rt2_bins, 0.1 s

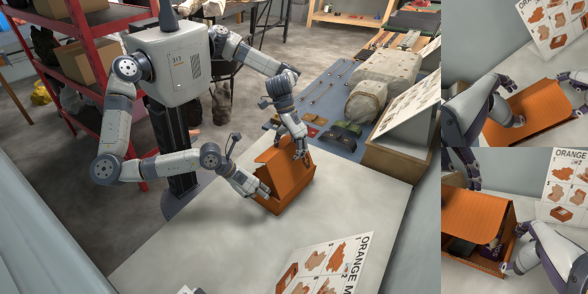R 552 -78 870, -1 51 -86, 100 -1 -2, 73, tips 23 4 124, 25 91 125, 6 92 125, -10 41 65, -21 39 58. L 579 44 979, -10 -14 -99, -100 0 10, 64, tips 15 -7 124, 24 -86 125, 6 -86 125, -10 -40 66, -21 -39 60. Base. Camera 901 -546 1555, -57 51 -65, 70 72 -5

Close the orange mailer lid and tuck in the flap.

0 128 128 128 128 128 128 59 128 128 128 128 128 128 128 128 128 128 128 128 128 128 128 128 128 128 128 128 128 92 128 128 128 128 128 128 128 128 128 128 128 128 128 128 128 128 128 128
